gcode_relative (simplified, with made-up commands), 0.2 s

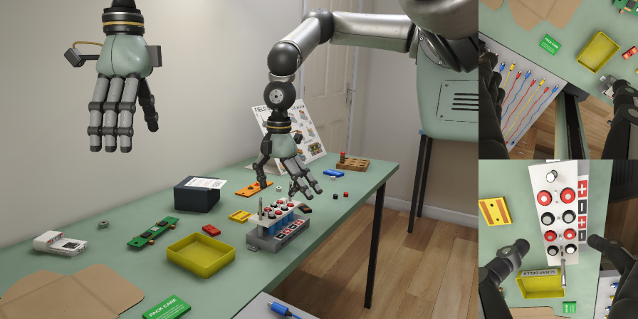R 419 36 126, 0 0 -100, -99 17 0, 66, tips 0 -43 141, 23 103 129, 0 41 143, -23 103 129. L 520 398 326, 0 0 -100, 35 -94 0, 126, tips 0 76 145, 23 -74 147, 0 -74 147, -23 -74 147. Base. Camera 107 777 428, 48 -84 -27, -87 -49 -1

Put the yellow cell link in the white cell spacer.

T1 G91 G1 X0.3 Y0.2 Z-0.2 A0.0 B0.0 C0.0 S66.4
T2 G91 G1 X0.4 Y0.3 Z-0.3
M100 (base) 5.2 26.3 -4.3
